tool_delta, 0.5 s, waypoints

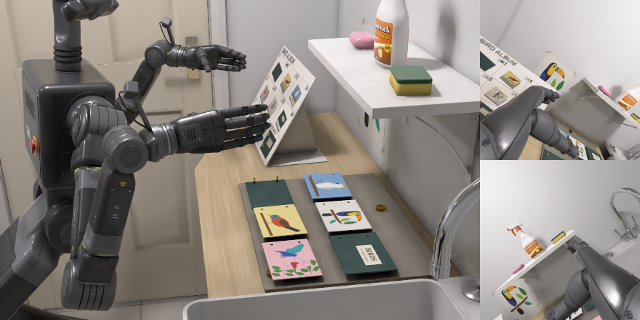R -33 407 1166, 50 11 86, 85 -24 -46, 96, tips 15 -36 106, 21 130 107, 4 130 108, -13 131 104, -31 125 83. L -56 461 1748, 57 18 -80, -82 10 -56, 96, tips 15 12 123, 21 -106 124, 4 -106 125, -13 -107 122, -28 -104 102. Base. Camera 1560, -1 40 92, 100 3 0

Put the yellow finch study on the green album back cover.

R487479683553490499500t500500500i500500500m500500500r500500500l500499500 L500499500500500500500
